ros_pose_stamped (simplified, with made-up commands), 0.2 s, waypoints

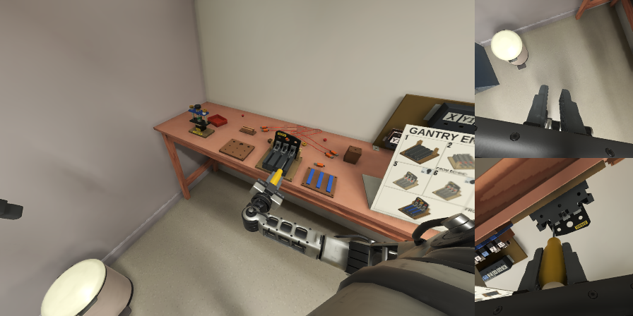R 451 -354 69, 56 -83 -1, 79 54 30, 25. L 387 250 312, 38 0 -93, 0 -100 0, 18. Base. Camera 118 -35 537, 70 -31 -64, -41 -91 0
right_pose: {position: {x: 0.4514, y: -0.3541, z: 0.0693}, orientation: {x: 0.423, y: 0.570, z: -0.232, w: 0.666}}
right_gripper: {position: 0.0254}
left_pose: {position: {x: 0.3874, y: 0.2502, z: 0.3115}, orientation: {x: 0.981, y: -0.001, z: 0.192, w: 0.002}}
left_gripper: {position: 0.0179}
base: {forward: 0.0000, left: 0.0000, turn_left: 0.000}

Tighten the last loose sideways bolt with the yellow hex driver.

right_pose: {position: {x: 0.4514, y: -0.3541, z: 0.0693}, orientation: {x: 0.262, y: 0.658, z: -0.397, w: 0.585}}
right_gripper: {position: 0.0155}
left_pose: {position: {x: 0.3873, y: 0.2502, z: 0.3115}, orientation: {x: 0.981, y: -0.001, z: 0.192, w: 0.002}}
